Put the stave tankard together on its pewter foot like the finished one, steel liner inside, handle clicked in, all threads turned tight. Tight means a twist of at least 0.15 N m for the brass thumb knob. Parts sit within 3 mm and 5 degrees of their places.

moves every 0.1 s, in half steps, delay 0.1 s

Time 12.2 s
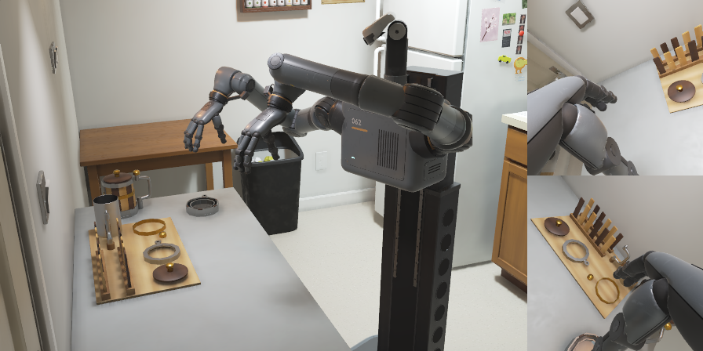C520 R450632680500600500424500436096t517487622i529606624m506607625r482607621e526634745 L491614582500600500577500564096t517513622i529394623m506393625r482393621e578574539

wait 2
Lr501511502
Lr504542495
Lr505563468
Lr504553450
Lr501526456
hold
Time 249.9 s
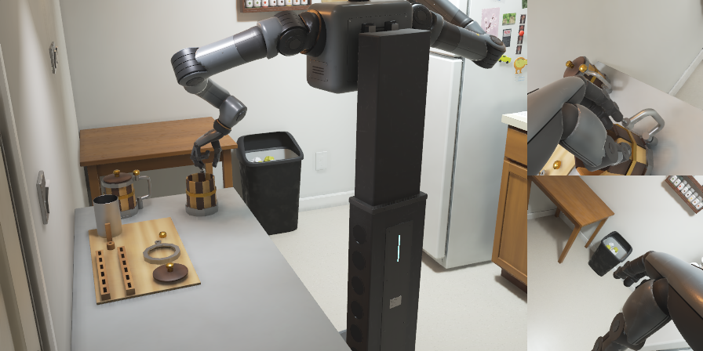C520 R631568800500600500451500587096t517487622i529606623m506607625r482607621e681570714 L444660715500600500600500495030t517476623i526431624m506430625r487460566e445565642

L502498498i500499501
hold
hold
hold
Li500499500
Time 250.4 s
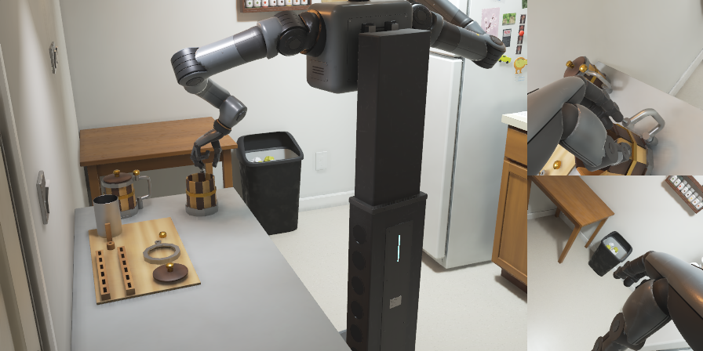C520 R631568800500600500451500587096t517487622i529606623m506607625r482607621e681570714 L444660715500600500600500495030t517476623i526430625m506430625r487460566e445565642

L500502500
L500506500i500499500
L500512500
L500516500
L502522498
L502526498i500497501
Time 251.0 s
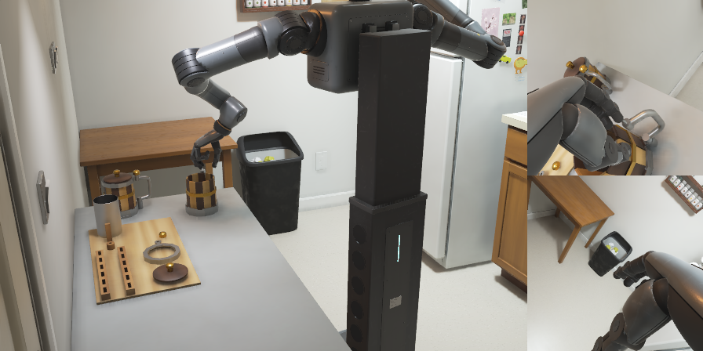C520 R632568800500600500451500587096t517487622i529606623m506607625r482607621e681570714 L444661715498600501600502496029t517476623i525432624m506430625r487460566e446565642

L504528498
L504530498i500495502
L504534498
L504534498i500494502
L504536498
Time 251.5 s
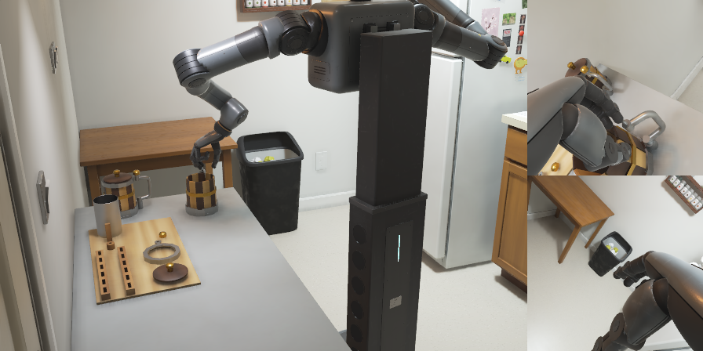C520 R632568799500600500451499587096t517487622i529606623m506607625r482607621e681570714 L444661715496600502600504496029t517476623i525433623m506430625r487460566e446566643

Li501493503
Li501492503
Li501491503
Li501490503
L504532498
L502514498i501489503
L500492500
L496472502i501491502
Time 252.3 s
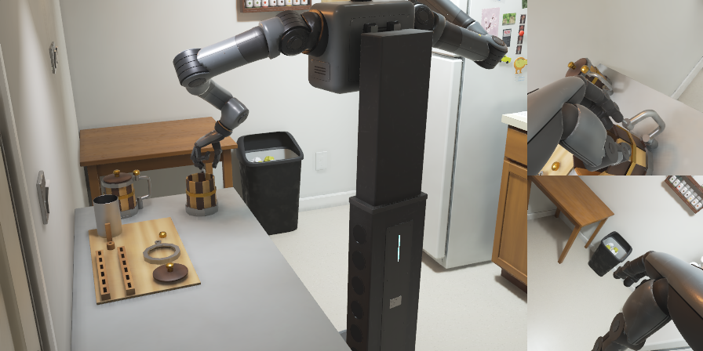C520 R632568799500600500451500587096t517487622i529606623m506607625r482607621e681571714 L445660715498600501600502495031t517476623i526429625m506430625r487460566e445565642

L494458503i500500499
L500468500i499506499
L504486496i499507498
hold
L500502502
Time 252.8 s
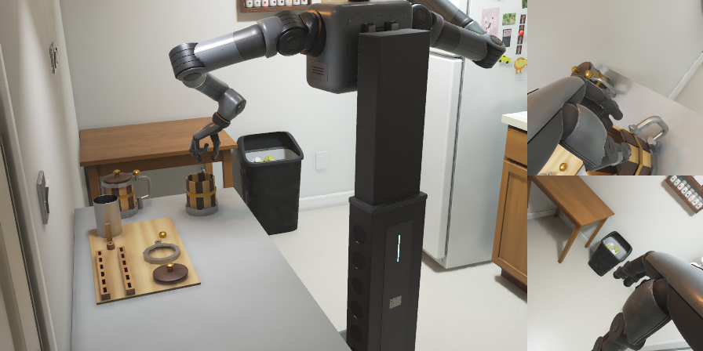C520 R632568800500600500451500587096t517487622i529606623m506607625r482607621e681570714 L444654715500600500600500495031t517476623i526429625m506430625r487460566e444561641

L498500502
L498484500
L498466496
L483466476500490502500
L466480451500478500500
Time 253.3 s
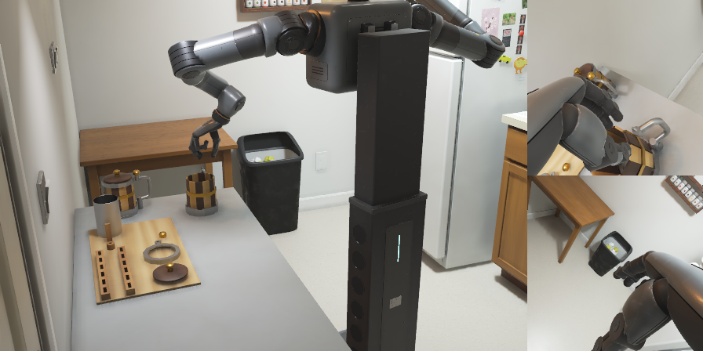C520 R631568800500600500451500587096t517487622i529606623m506607625r482607621e681570714 L443649715500600500600500496030t517476623i526430624m506430625r487460566e444556639

L448504431500468500500
L439526420500462500500
L434536417500460500500
L436538415500462500500
L442538412498462502500
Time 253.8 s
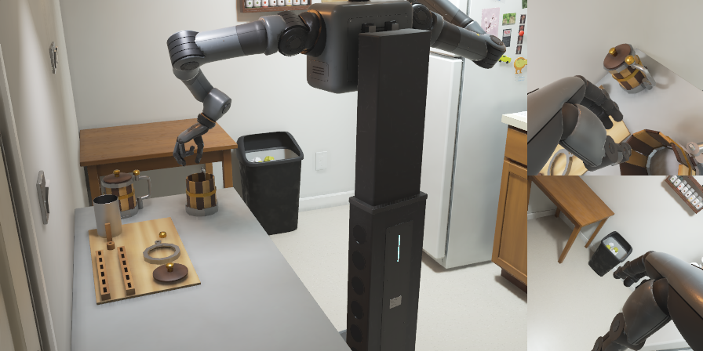C520 R631568800500600500451500587096t517487622i529606623m506607625r482607621e681570714 L426654692500600500595500532030t517476623i526430624m506430625r487460566e445551630

L449538407498462502500
L463540402500466500500
L474540396500470500500
L488542393498474502500
L500542391498478500500
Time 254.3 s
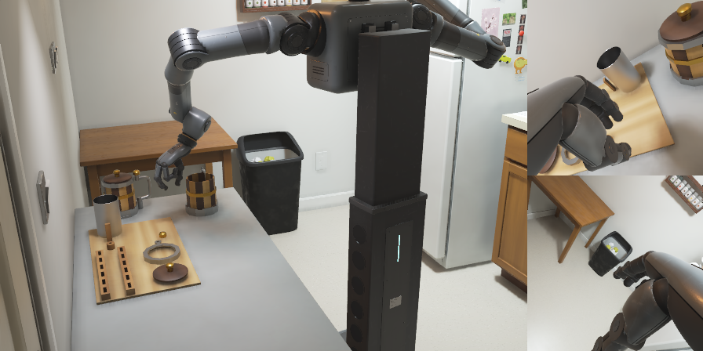C520 R631568800500600500451500587096t517487622i529606623m506607625r482607621e681570714 L417664668499600500582501558030t517476623i526430624m506430625r487460566e447550624

L512540390500480500500
L520538391500482502500
L524538395500486500500
L527540396498488500500
L524542411498488500500
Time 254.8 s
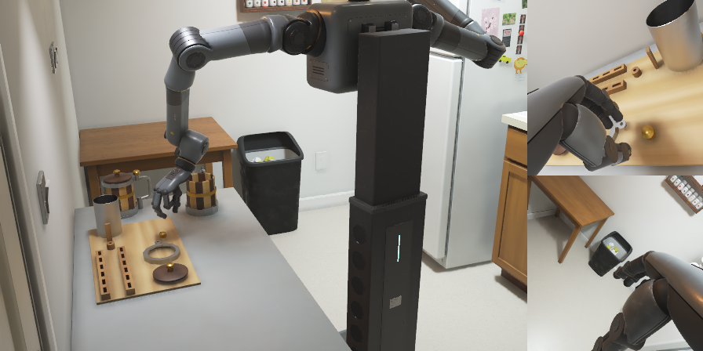C520 R631568800500600500451500587096t517487622i529606623m506607625r482607621e681570714 L421676638499600499571502571030t517476623i526430624m506430625r487460566e450550618

L520542427500490500500
L513538452500494500500
L507534475
L501520492
hold
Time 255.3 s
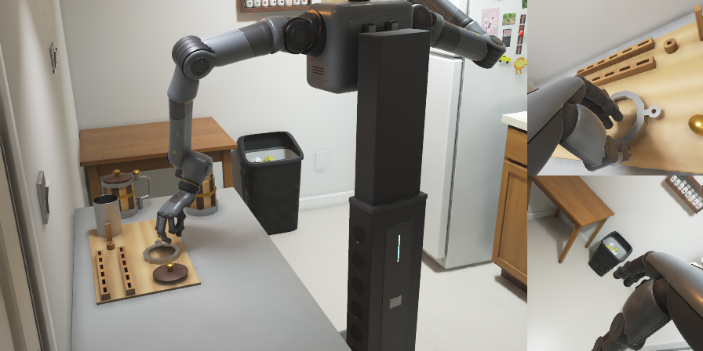C520 R631568800500600500451500587096t517487622i529606623m506607625r482607621e681570714 L425686623498600499566502575030t517476623i526430624m506430625r487460566e451556616

hold
L502500500
L502502500
L502514500
L500528500t500499500i500502500m500503500
L500532500t500498500i500501500m500502500
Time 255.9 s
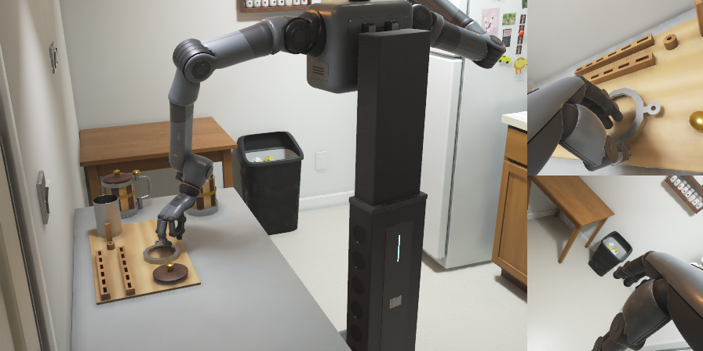C520 R631568800500600500451500587096t517487622i529606623m506607625r482607621e681570714 L425688623499600499566502575030t517476623i526430624m506430625r487460566e452559617

L500526500t501486497i499507499m500507498r500500499
L500514500t500497500i500503500m500502500r500500501
L500506500t501489498i500505499m500506498r500500499
L500504500t502483495i499509498m500510497r500500497
Lt503471487i499516495m500516493r500500497
